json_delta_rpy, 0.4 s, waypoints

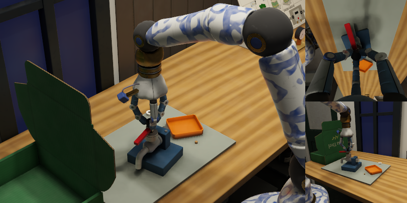R 503 -17 158, -1 -1 -100, 71 -71 0, 19, tips 0 -17 147, 15 9 146, -15 8 146. Base. Camera -108 898 957, 46 -69 -56, -84 -55 -1

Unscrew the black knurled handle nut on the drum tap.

{"arm": {"position": {"x": 0.0, "y": 0.1, "z": 1.8}, "rotation": {"roll": 0.4, "pitch": -0.1, "yaw": 51.1}, "grip": 0.03, "thumb": {"thumb_x": 0.0, "thumb_y": 20.8, "thumb_z": -11.3}, "index": {"index_x": -25.3, "index_y": -16.3, "index_z": -17.9}, "middle": {"middle_x": 24.9, "middle_y": -15.1, "middle_z": -16.8}}}
